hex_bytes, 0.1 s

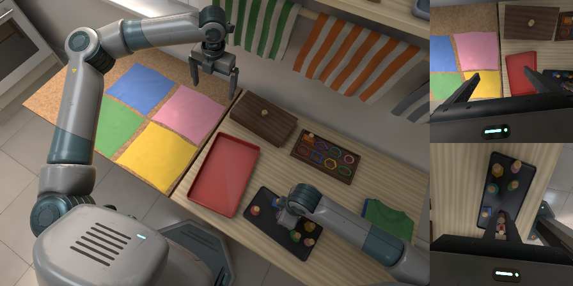R 241 911 145, 1 100 1, -48 1 -88, 21. L -8 684 541, 0 100 0, 90 0 -44, 128. Base. Camera 1779, 0 90 43, 100 1 0

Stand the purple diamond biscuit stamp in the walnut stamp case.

83F70C7FF80B7FC744E07800800800800800800000800800800
